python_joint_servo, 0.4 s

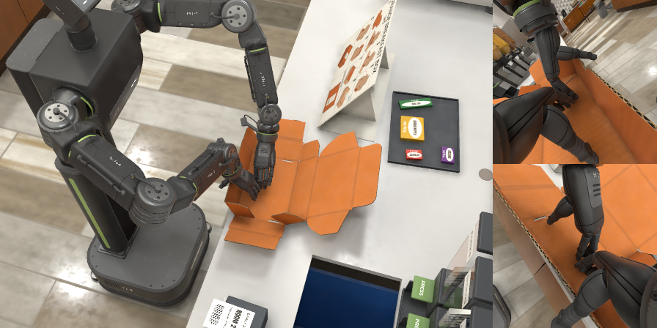R joints 80 26 -112 102 56 -60 72, 457 -44 920, -31 -9 -95, 91 27 -32, 81, tips 12 -12 103, 18 88 105, 3 88 105, -11 90 102, -24 88 86. L joints 97 15 -146 84 12 17 76, 503 37 912, 0 -3 -100, -13 99 -3, 81, tips 13 11 103, 18 -89 104, 3 -90 105, -11 -90 102, -24 -88 86. Torso joints 840. Base. Camera 789 -849 2323, -20 53 -83, 95 30 -3
right.servo_j([1.404, 0.458, -1.954, 1.775, 0.977, -1.040, 1.259])
right.gripper.move(0.081)
right.move_thumb(0.012, -0.012, 0.103)
right.move_index(0.018, 0.088, 0.105)
right.move_middle(0.003, 0.088, 0.105)
right.move_ring(-0.011, 0.090, 0.102)
right.move_little(-0.024, 0.088, 0.086)
left.servo_j([1.692, 0.267, -2.556, 1.460, 0.208, 0.291, 1.327])
left.gripper.move(0.081)
left.move_thumb(0.013, 0.011, 0.103)
left.move_index(0.018, -0.089, 0.104)
left.move_middle(0.003, -0.090, 0.105)
left.move_ring(-0.011, -0.090, 0.102)
left.move_little(-0.024, -0.088, 0.086)
torso.move(0.840)
base.move(0.000, 0.000, 0.000)

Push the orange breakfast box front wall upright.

right.servo_j([1.395, 0.454, -1.957, 1.758, 0.985, -1.031, 1.247])
right.gripper.move(0.080)
right.move_thumb(0.012, -0.009, 0.104)
right.move_index(0.018, 0.089, 0.105)
right.move_middle(0.004, 0.091, 0.105)
right.move_little(-0.024, 0.089, 0.085)
left.servo_j([1.802, 0.314, -2.587, 1.546, 0.191, 0.293, 1.399])
left.move_thumb(0.013, 0.010, 0.103)
left.move_middle(0.003, -0.089, 0.105)
torso.move(0.838)
